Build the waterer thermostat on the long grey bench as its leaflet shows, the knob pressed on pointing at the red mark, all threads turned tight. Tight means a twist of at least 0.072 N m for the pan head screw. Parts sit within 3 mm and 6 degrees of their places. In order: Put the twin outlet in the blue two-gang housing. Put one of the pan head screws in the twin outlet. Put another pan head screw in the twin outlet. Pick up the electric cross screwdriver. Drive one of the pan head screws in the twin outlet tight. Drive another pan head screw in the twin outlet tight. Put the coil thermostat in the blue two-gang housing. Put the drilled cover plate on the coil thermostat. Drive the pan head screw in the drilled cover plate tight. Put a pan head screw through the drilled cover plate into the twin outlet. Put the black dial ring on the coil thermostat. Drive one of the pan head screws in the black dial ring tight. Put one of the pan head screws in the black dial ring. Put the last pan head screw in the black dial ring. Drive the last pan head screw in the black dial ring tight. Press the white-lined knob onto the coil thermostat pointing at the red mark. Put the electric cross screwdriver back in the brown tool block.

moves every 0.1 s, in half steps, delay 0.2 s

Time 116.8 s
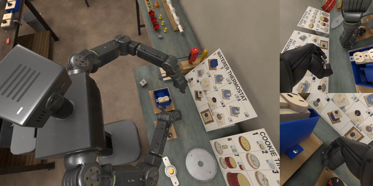C566 R547742314496600509593500536000t515532590i516544591m506537559r492534553l482533548e498689231 L551703345509599508434501575009t515476590i515445592m505464562r492466555l482467550e469660396

Rt500503499l500500498
Rm500500498r500501498
Rm500501498l500501498
hold
Rr500501499
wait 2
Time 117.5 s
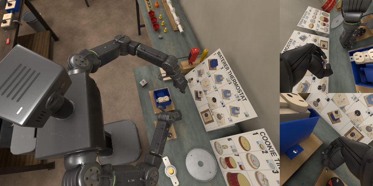C566 R547742314496600509593500536000t515532590i516543591m506538555r492535549l482534544e498689231 L551703345509599508434501575009t515476590i515445592m505464562r492466555l482467550e469660396

Rr500501499l501500501
hold
hold
Rl501500501
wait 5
R499496497
R499490497
R499486497
R498484499
R498480499
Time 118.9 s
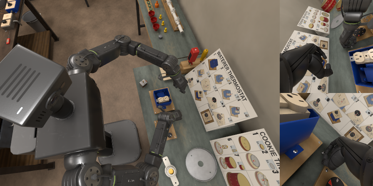C566 R547741314496600509593500536000t515532590i516543592m506538555r492536549l483534545e498689231 L551703345509599508434501575009t515476590i515445592m505464562r492466555l482467550e469660396

R498478499
R499474497e512490495
R498474499
R498476499
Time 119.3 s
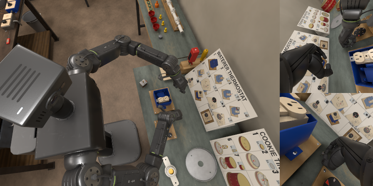C566 R547739314496600509593500536000t515532590i516543592m506538554r492536549l483534545e499688231 L551703345509599508434501575009t515476590i515445592m505464562r492466555l482467550e469660396

R498482499500498500500
hold
hold
R499496497
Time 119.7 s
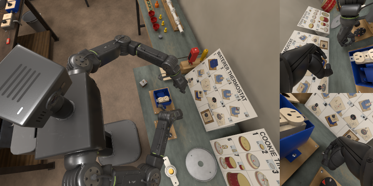C566 R547735314496599509593500536000t515532590i516543592m506538554r492536549l483534545e500687230 L551703345509599508434501575009t515476590i515445592m505464562r492466555l482467550e469660396

hold
hold
hold
R499496497506498502500
R499492497511496504500
